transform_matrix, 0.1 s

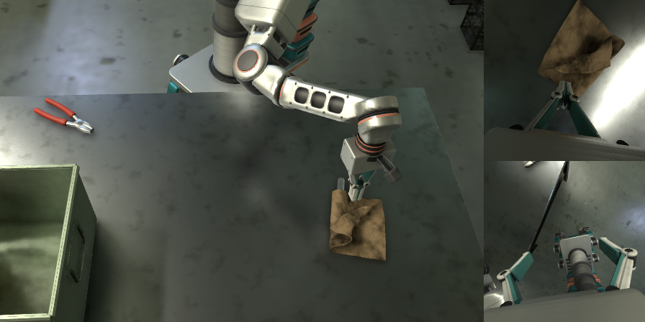R 415 57 278, 0 0 -100, 0 -100 0, 144. L 345 768 34, 3 6 -100, 88 -47 0, 0. Camera 1023 1064 1083, -42 -42 -81, -73 68 2
right matrix: 1.000 0.000 -0.001 0.415 0.000 -1.000 0.001 0.057 -0.001 -0.001 -1.000 0.278; gripper: 0.144
left matrix: 0.466 0.884 0.032 0.345 0.882 -0.467 0.056 0.768 0.065 0.002 -0.998 0.034; gripper: 0.000

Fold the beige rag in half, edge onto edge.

right matrix: 1.000 0.000 -0.001 0.415 0.000 -1.000 0.000 0.057 -0.001 0.000 -1.000 0.278
left matrix: 0.438 0.899 0.007 0.351 0.899 -0.438 0.012 0.776 0.014 0.001 -1.000 0.023; gripper: 0.005
